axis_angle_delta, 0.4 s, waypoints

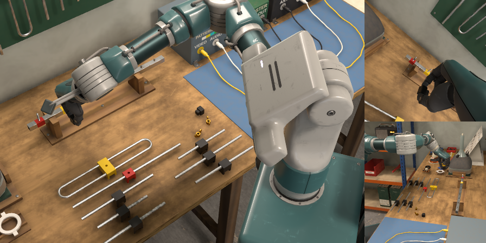R 576 -219 162, 0 0 -100, 86 -51 0, 5, tips 16 35 124, 16 63 125, 7 45 63, -10 43 56, -22 42 51. Base. Camera 71 468 1086, 21 -62 -76, -95 -32 0

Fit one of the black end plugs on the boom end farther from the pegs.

position: 8.6 -3.2 -1.9; rotation: -0.03 -0.15 -0.99 3.5; gripper: 0.0; thumb: 0.1 1.2 -0.4; index: 0.2 -1.2 -0.4; middle: 0.0 0.0 0.0; ring: 0.0 0.0 0.0; little: 0.1 -0.1 0.1
base: 0.0 0.0 0.0
